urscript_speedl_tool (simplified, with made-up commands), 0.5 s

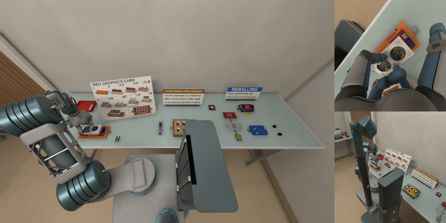R -537 670 389, -1 100 0, 0 0 100, 30, tips 0 -24 157, 119 0 142, 0 24 157, 24 0 98. Base. Head -90 52. Camera 746, 0 79 62, 100 0 0

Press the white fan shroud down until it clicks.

speedl(in_tool([0.001, 0.000, -0.017, 0.00, 0.00, 0.00]), a=5)
rq_move(212)
set_thumb([0.000, 0.002, 0.002])
set_index([0.000, 0.000, 0.000])
set_middle([0.000, -0.001, 0.004])
set_ring([0.000, 0.000, 0.000])
set_base([0.000, 0.000, 0.000])
set_head([0.00, 0.00])
